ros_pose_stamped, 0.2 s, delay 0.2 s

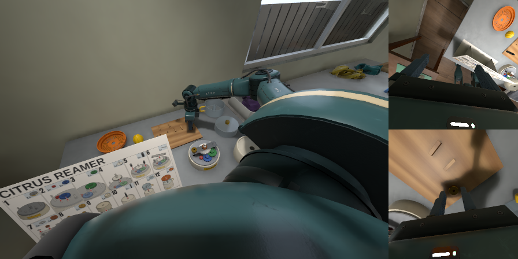R 485 -385 842, 0 2 -100, 68 -73 -2, 36. L 505 314 1252, 0 0 -100, 0 -100 0, 110. Base. Head -42 48. Camera 88 -53 1381, 50 -45 -74, -67 -74 0
right_pose: {position: {x: 0.4853, y: -0.3853, z: 0.8422}, orientation: {x: -0.930, y: -0.367, z: -0.001, w: 0.009}}
right_gripper: {position: 0.0355}
left_pose: {position: {x: 0.5052, y: 0.3135, z: 1.2521}, orientation: {x: 1.000, y: 0.000, z: 0.000, w: 0.000}}
left_gripper: {position: 0.1100}
base: {forward: 0.0000, left: 0.0000, turn_left: 0.000}
head: {pan: -0.734, tilt: 0.838}

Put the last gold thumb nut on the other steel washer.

right_pose: {position: {x: 0.4854, y: -0.3856, z: 0.8286}, orientation: {x: -0.930, y: -0.367, z: -0.007, w: 0.006}}
left_pose: {position: {x: 0.5052, y: 0.3136, z: 1.2521}, orientation: {x: 1.000, y: 0.001, z: 0.000, w: 0.000}}
base: {forward: -0.0002, left: 0.0000, turn_left: 0.000}
